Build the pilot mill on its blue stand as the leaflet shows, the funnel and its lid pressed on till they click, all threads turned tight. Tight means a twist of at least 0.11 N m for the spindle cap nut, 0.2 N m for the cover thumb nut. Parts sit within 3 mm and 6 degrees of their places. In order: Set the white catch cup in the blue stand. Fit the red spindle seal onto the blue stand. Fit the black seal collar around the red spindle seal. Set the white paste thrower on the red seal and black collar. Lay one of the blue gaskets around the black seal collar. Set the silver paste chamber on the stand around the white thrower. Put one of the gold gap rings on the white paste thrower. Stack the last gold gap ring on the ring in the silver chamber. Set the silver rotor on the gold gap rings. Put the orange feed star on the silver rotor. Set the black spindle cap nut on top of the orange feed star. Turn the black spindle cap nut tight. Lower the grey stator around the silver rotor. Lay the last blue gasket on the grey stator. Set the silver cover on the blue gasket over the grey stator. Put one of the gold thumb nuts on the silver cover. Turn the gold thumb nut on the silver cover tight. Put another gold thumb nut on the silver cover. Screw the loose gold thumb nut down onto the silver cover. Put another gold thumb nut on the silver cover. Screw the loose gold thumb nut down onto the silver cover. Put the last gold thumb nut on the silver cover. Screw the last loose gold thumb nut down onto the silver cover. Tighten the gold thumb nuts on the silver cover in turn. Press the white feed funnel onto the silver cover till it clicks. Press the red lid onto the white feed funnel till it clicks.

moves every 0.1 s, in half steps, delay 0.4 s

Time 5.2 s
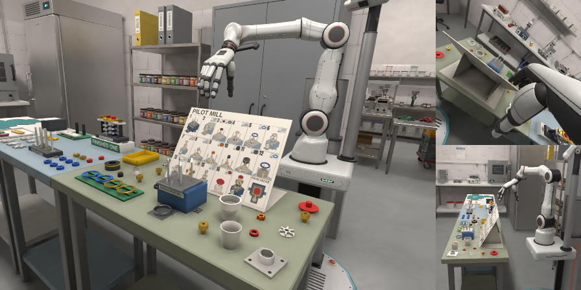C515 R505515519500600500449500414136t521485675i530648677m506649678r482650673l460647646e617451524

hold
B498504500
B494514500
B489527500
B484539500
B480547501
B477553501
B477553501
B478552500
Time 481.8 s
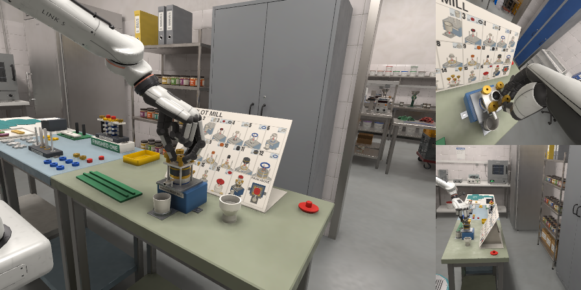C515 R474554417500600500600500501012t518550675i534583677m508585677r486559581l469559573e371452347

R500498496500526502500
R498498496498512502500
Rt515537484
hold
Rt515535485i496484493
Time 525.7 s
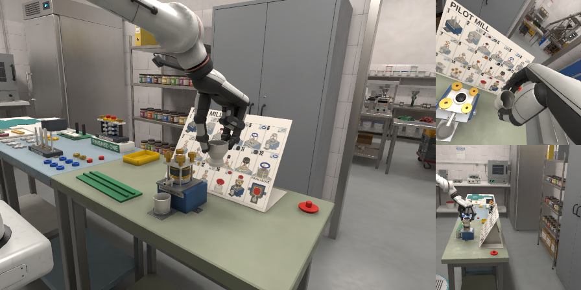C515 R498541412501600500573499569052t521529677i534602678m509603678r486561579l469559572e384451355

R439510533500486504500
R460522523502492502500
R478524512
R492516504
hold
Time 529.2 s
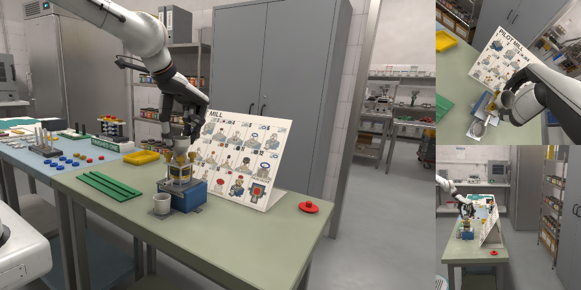C515 R473545426501600501557499582051t521528676i534600677m509601676r486561579l469559573e372451349

hold
R500498500t502521496i499491498m500491498
R500500500t500501500i500499500m500499500
Rt500499500i500501500m500501500
Rt500499500i500502500m500502500
Rt500499500i500502500m500502500
Rt500498500i500503500m500503500
Rt500493499i500508500m500508500r500497504l501498503
Ri499508500r500498504l500498504
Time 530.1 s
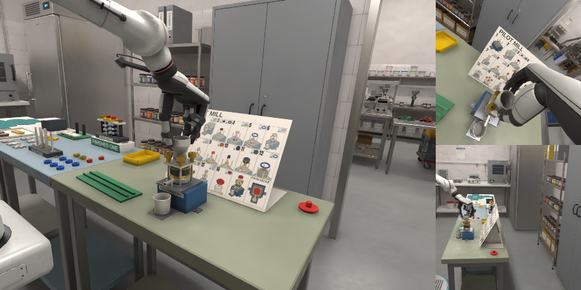C515 R473544426500600501557499583055t521526677i534602678m509603677r486561579l469559573e371451349

Rt500497500r500497509l501497508
R500498498t500501500r500500506
R498484498r500499504l501500504
R500466498t500504500i500498500m500499500r500499506l501500504
R504452496t500509500i500493500m500493500
R512450494500504500500t500512500i500489500m500489500
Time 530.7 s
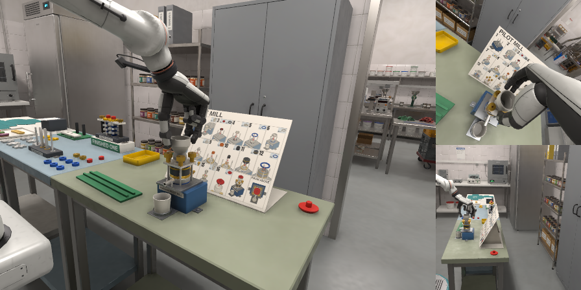C515 R473544426500600501556499583071t521519676i534611678m509612677r486559585l469557577e371451349

R534460489500506500500t500511500i500489500m500489500
R556474483500508500500t500509500i500489500m500489500
R582490479500512500500t500509500i500490500m500489500
R596500481500514500500t500508500i500496500m500496500
R606506486500514500500t500502500i500496500m500496500
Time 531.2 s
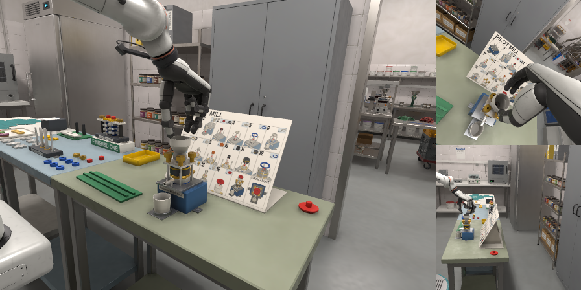C515 R474535425500600501558499582055t521528676i534604678m509605677r486557594l470556584e370452349

R606512490500514498500t500503500
R604516494500514498500t501505498m500497499r500500499l500500499
R602518496500516498500t500501500m500499500r499500500l500500501
R602522498500516496500t500505499i500498500m500498500r500500499l500500499
R602524502500514496500t501516496i499492498m500492498r500501496l501500497
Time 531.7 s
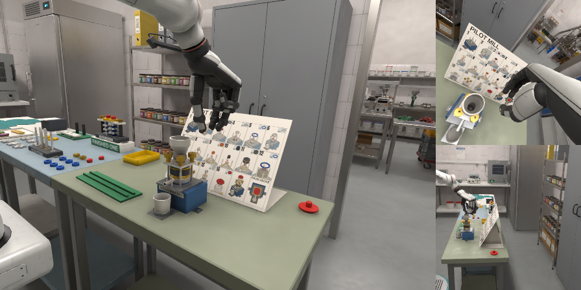C515 R497532421499600501566500575030t521541676i534592678m509593677r486557594l470556584e385451355

R602528504500514496500t500499500i500500501m501500500r500500501l501500500
R602532506500514496500t499493502i500503501m500503501r500500502
R596536507500514496500t499490503
R596540507500516496500
R592546509500516496500
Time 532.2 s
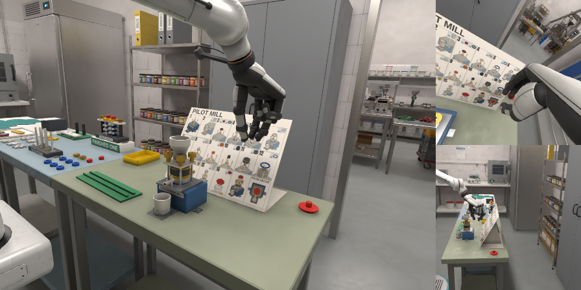C515 R526538420499600500575501566016t522549675i533587677m509587677r486557592l470556583e408457363

R588552511500514496500
R582564511500514496500
R574572511502514494500
R556578509502512494500
R540580507500510496500
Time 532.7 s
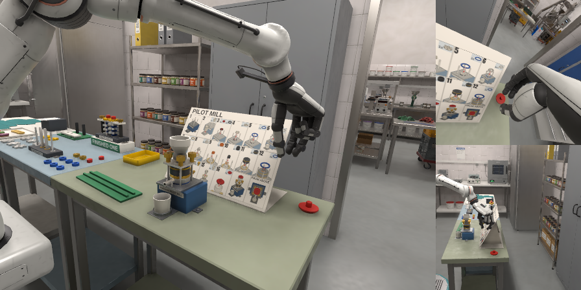C515 R553548422498600500584502554025t521543677i533590678m509590678r486557594l470556584e431471369

R522566506500506496500
R510542506
R502518502
hold
hold
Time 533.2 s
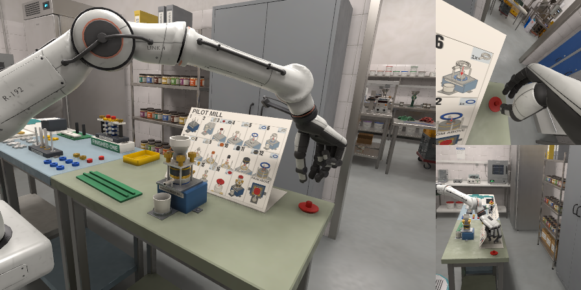C515 R571569424499600500590501544025t521543677i533590678m509590678r486557594l470556584e447488374

hold
hold
hold
hold
hold
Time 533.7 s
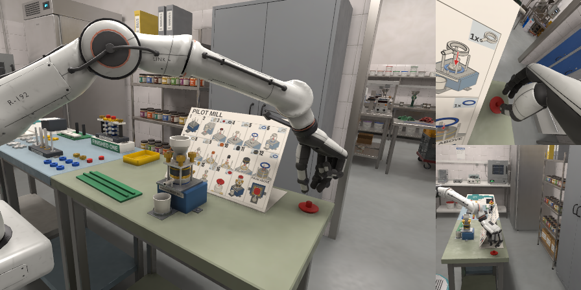C515 R573575425500600500590500544025t521543677i533590678m509590678r486557594l470556584e448491375

hold
R496496500
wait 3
R498514500
R498532498
R496546498
R496546498
R496536500
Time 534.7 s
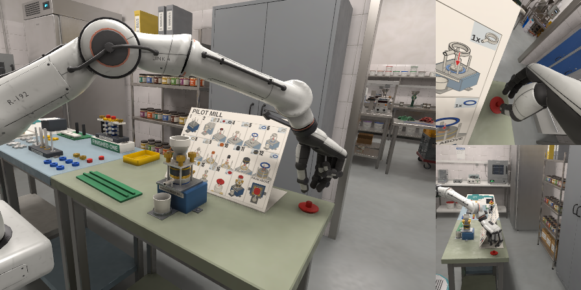C515 R573575425500600500590500544025t521543677i533590678m509590678r486557594l470556584e448490375

R498522500
hold
hold
hold
Rt500504500i500497500m500498500
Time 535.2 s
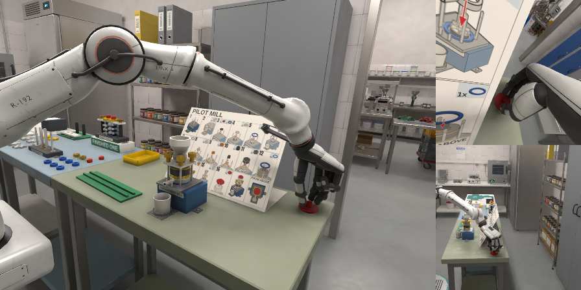C515 R573586425500600500590500544025t521543677i533590678m509590678r486557594l470556584e450493375

R498498500t500506500i500495500m500496500
Ri500494500m500495500
Rt500505500i500494500m500495500
Rt500505500i500494500m500495500
Rt500505500i500494500m500495500
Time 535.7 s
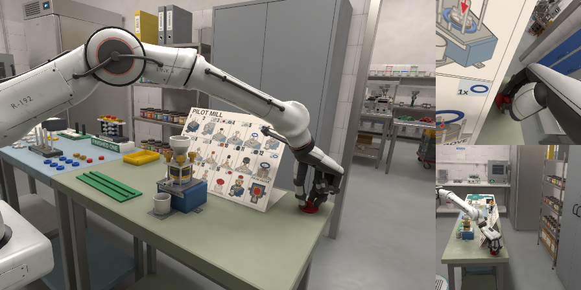C515 R573587425500600500590500544022t521545677i533588678m509589678r486557594l470556584e450494376

Rt500502500i500494500m501500500
Rt500504499i500498499m500499499r500500499
Rt501509497i499497498m500496498r500500497l500500497
Rt501512496i499496497m499494497r500500496l501500496
Rt501508497i499496498m500495498r500500496
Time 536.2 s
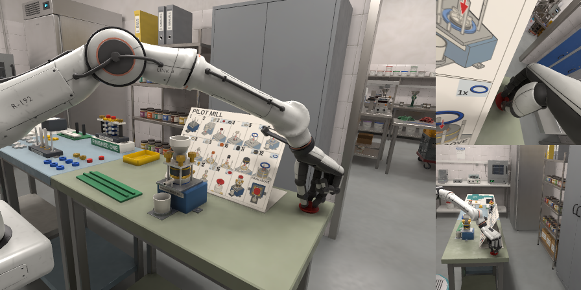C515 R573587425500600500590500544009t521551677i534580679m509582678r486557594l470556584e450494376

Rr500500496l501501496
Rr500500496
Rt501508498r500501496l500501497
Rt501509498r500501496l500501497
Rr500501496l500501497
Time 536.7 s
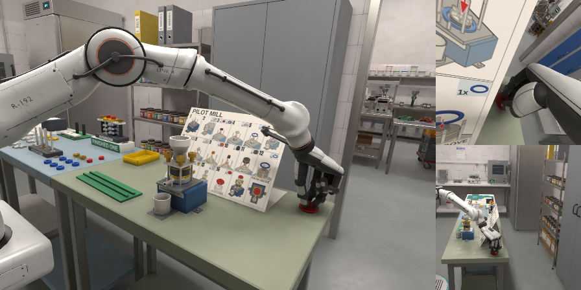C515 R573587425500600500590500544007t521552676i534579678m509582678r486557589l470556581e450494376

R496486500t501509497r499501496l500501497
R496474498i499496499m499495498r499501497l500501497
R492454498500498500500t501509497r499502498l500501498
R482438496500494500500r500502498
R466422491500490500500t501510497i499495498m500494498
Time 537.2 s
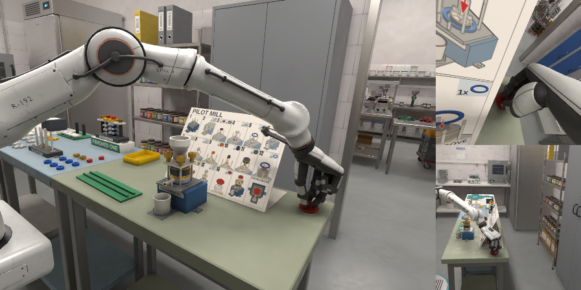C515 R573587425500600500590500544007t522552677i534579678m509583678r486558583l470558575e450494376

R452412487500488500500t501511497r500502499
R438414485500486500500
R426424483500486502500
R416432483500486502500
R412436483500486502500
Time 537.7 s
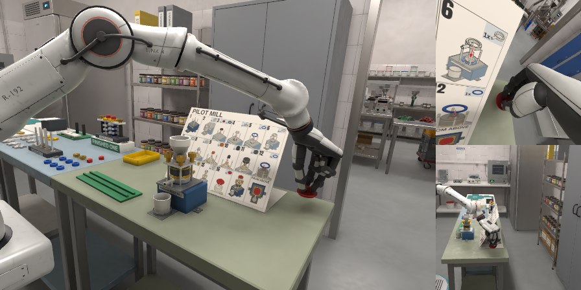C515 R568572423501600500588499548006t522552676i534579678m509582678r486560580l469559573e446486374

R408442485498486504500
R408448485498488504500
R406452485500488504500
R402454485500486504500
R402456487500486504500
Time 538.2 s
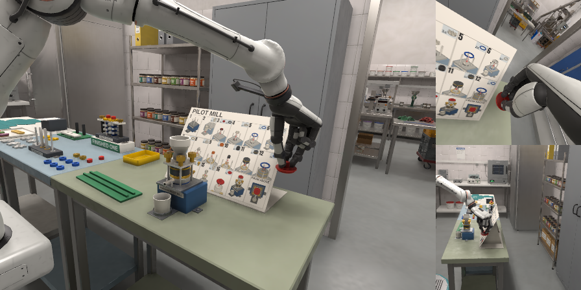C515 R550554419502600501581498558006t522553676i534579678m509582678r486561580l469559573e428468367

R402458491498486504500
R402460493498486504500
R402464495500486504500
R400464499500488504500
R398466502498488504500
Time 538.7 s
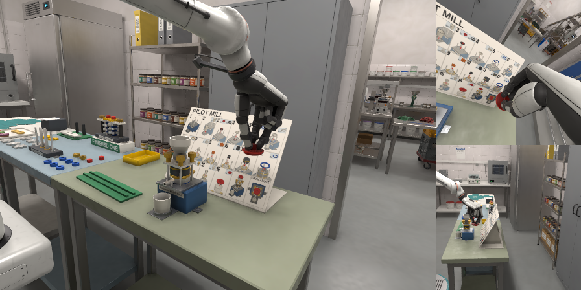C515 R522540415502600501573498568006t522553676i534579678m509582678r486561580l469559573e405456361

R400468509498486504500
R402470517500486504500
R408476527500486504500
R421484533500488504500
R443500535500492502500
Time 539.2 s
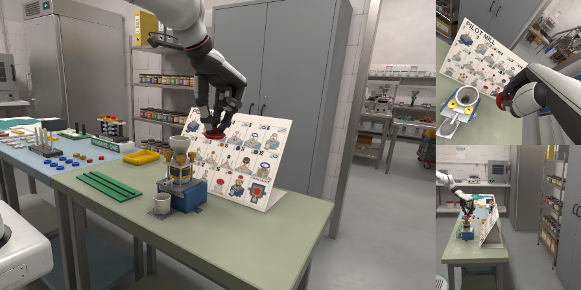C515 R495531415502600500565498576006t522553676i534579678m509582678r486561580l469559573e382451354

R465516533
R484528526
R496528514
R500518506
hold
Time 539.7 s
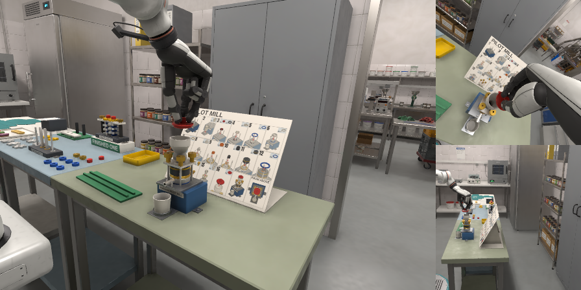C515 R474527423502600501557499582006t522553676i534579678m509582678r486561580l469559573e367452348

hold
hold
hold
hold
Rt500511497m500493497
hold
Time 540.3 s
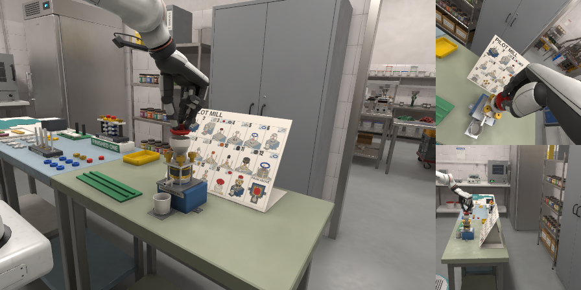C515 R473532426501600501557499582006t522553676i534579678m509582678r486561580l469559573e368452348

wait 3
R500500498
hold
hold
R500500500
hold
hold
R500504500
R500508500
R500514498
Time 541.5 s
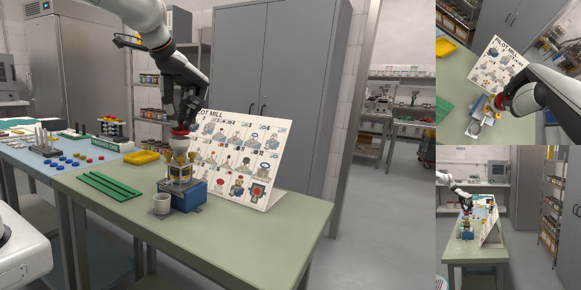C515 R473532425501600501557499582006t522553677i534579678m509582678r486561580l469559573e368452348

R500518498
R500518500
R498514500
R500510500
hold
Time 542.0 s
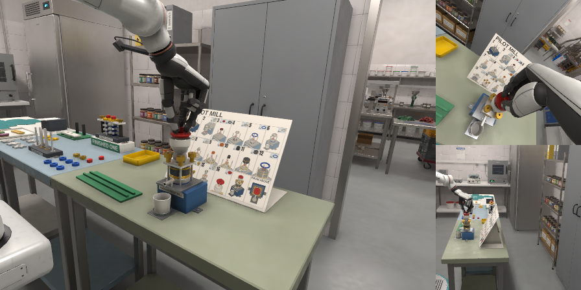C515 R473535425501600501557499582006t522553677i534579678m509582678r486561580l469559573e368452348

hold
hold
R500514500t500517494i498495498m499492496
R500522500t500518494i498494498
R500526500t502518494i498492498m500493497
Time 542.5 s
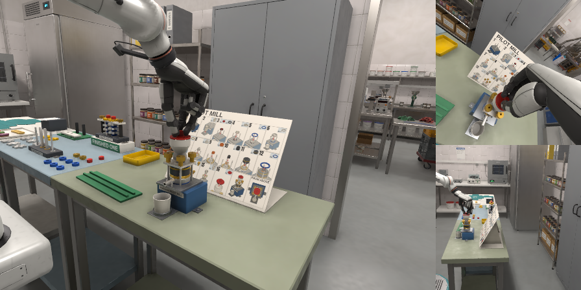C515 R473537425501600501557499582006t522552677i534578677m509581677r486561580l469559573e369452348

R502534500m500493497
hold
hold
R500524500500498500500
R500514500
R500504500500500500500
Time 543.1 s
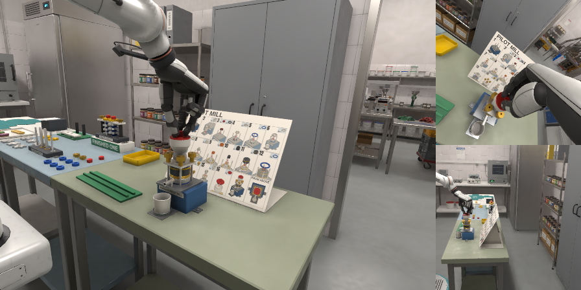C515 R473537425501600501557499582006t522552676i533578678m509582677r486561580l469559573e369451348

R500494500
hold
R500494500
hold
hold
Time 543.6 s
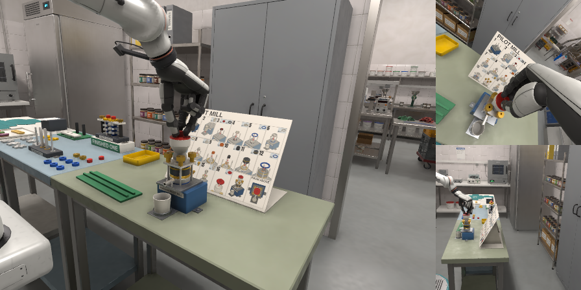C515 R473537425500600500556500583006t522552676i533578678m509581677r486561580l469559573e369452348

R500496500t501509497i499496498m500496498
R500500500t500501500i500501500m500499500
Rt500499500m500501500
Rt500499500i500502500m500502500
Rt500499500i500502500m500503500
Rt500498500i500503500m500503500
Rt500492500i500510500m500508500r500497504l500499502
Rt500491499m500505500r500496505l501497508
R500498498t500494500i500506500r500497509l500499506
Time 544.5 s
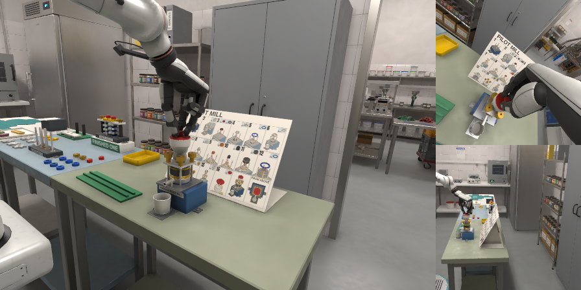C515 R473537426500600500556500583010t522550677i534580678m509583678r486561580l469559573e369452348

R500486498t500499500r500499507l500499503
R498470498t500499500i500503500m500503500r500500506l500500502
R492454494t500493500i500508500m500508500r500500503l501500502
R482446486t500487500i500513500m500513500r500500503l501500502
R470444476t500484500i500516500m500516500l501500502
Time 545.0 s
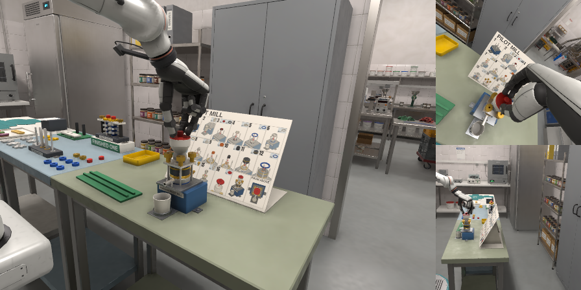C515 R473537425500600500556500583027t522541676i534590678m509590678r486557586l469557579e369452348

R460444467t500486500i500514500m500514500r500500502l500500502
R457444463l500500502
R461448465l500499502
R468460474
R478472482l501499501
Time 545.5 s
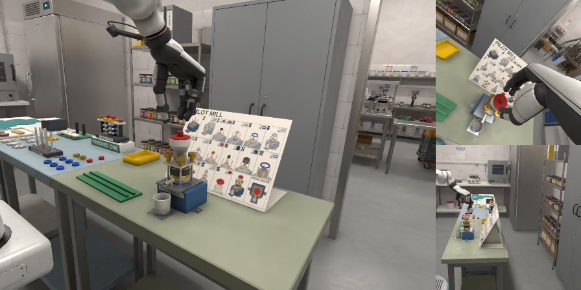C515 R469525423501600501556499583053t522529677i534604678m509604678r486557593l469557582e363453345

R490486490
hold
hold
hold
hold
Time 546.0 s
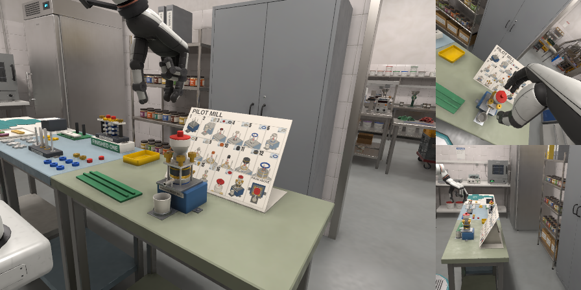C515 R460513415501600501556499583070t521521677i534612678m509612678r486557594l469556584e352456341

hold
hold
hold
hold
hold
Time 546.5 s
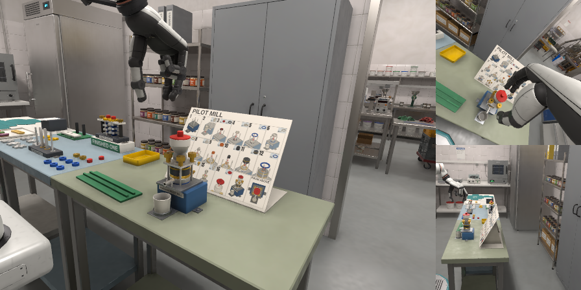C515 R459512415500600500556499583070t521521677i534612678m509612678r486557594l470555585e352456341

hold
hold
hold
hold
hold
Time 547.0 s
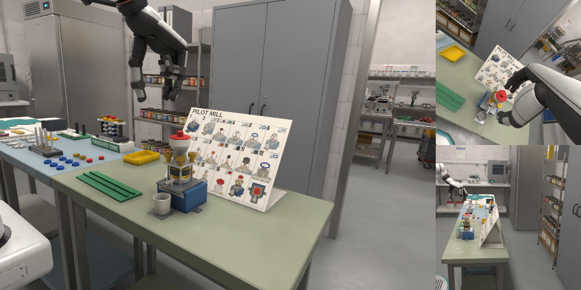C515 R459512415500600500556500583070t521521677i534612678m509612678r486557594l470555585e352456341

done
